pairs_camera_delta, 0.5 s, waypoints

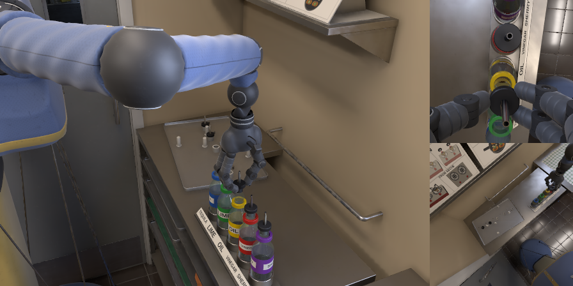R 70 105 1161, 1 87 50, -92 20 -34, 24, tips 0 -23 176, 15 24 178, -15 23 178. Base. Camera 919, 0 -86 -50

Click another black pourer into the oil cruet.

position x=+0 y=+7 z=+4 rotation rx=+0.1 ry=+0.1 rz=+0.0 grip=-15 thumb thumb_x=+0 thumb_y=+16 thumb_z=-6 index index_x=+0 index_y=-16 index_z=-6 middle middle_x=+0 middle_y=-13 middle_z=-4 | base forward=+0 left=+0 turn_left=+0.0
